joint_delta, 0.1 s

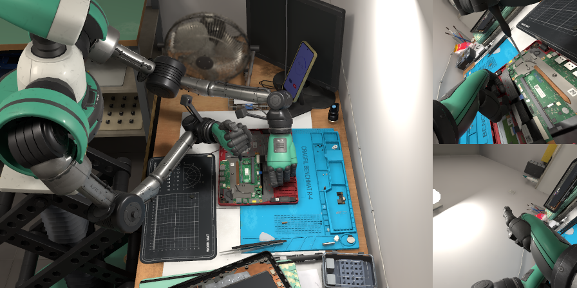R joints 29 -1 -58 83 84 99 -2, 514 -23 227, 93 -5 37, -11 -99 13, 0, tips 54 100 77, 23 46 56, 5 45 53, -12 42 46, -29 41 43. L joints 54 4 -34 57 60 -81 -68, 555 -10 10, 0 1 -100, 6 100 1, 1, tips 18 -35 106, 18 -59 108, 7 -43 74, -10 -40 65, -21 -39 59. Torso joints 226. Base. Camera 439 -1183 1246, -2 73 -68, 100 -3 -6

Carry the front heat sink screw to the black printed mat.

R502508494503509496505500t501500500i499502499m500502499r500502499l500501500 L500498498488497505495502t500500500i499495502m500500501r500500500l501501499 B500500500
